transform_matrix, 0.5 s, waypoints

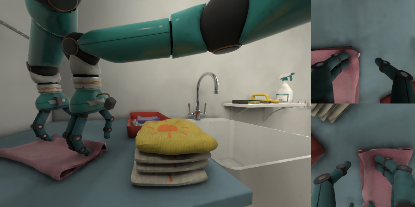R 492 150 35, 19 -1 -98, -89 41 -17, 57, tips 0 -38 146, 12 36 146, -12 37 147. L 600 332 30, 13 -10 -99, 90 -42 16, 61, tips 0 37 145, 12 -41 146, -12 -41 146. Base. Head -3 3. Camera 194 -5 155, 100 -5 -5, -5 -100 0
right matrix: -0.408 -0.894 0.186 0.492 -0.910 0.414 -0.007 0.150 -0.071 -0.172 -0.983 0.035; gripper: 0.057; thumb: 0.000 -0.038 0.146; index: 0.012 0.036 0.146; middle: -0.012 0.037 0.147
left matrix: 0.426 0.895 0.128 0.600 0.904 -0.415 -0.105 0.332 -0.041 0.160 -0.986 0.030; gripper: 0.061; thumb: 0.000 0.037 0.145; index: 0.012 -0.041 0.146; middle: -0.012 -0.041 0.146
base: 0.000 0.000 0.000
head: -0.051 0.050

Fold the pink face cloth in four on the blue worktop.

right matrix: -0.409 -0.898 0.161 0.498 -0.910 0.415 0.002 0.148 -0.069 -0.145 -0.987 0.050; gripper: 0.056; thumb: 0.000 -0.037 0.146; middle: -0.012 0.036 0.147
left matrix: 0.426 0.898 0.111 0.608 0.904 -0.417 -0.094 0.328 -0.038 0.140 -0.989 0.046; gripper: 0.057; index: 0.012 -0.037 0.146; middle: -0.012 -0.037 0.147
head: -0.049 0.051
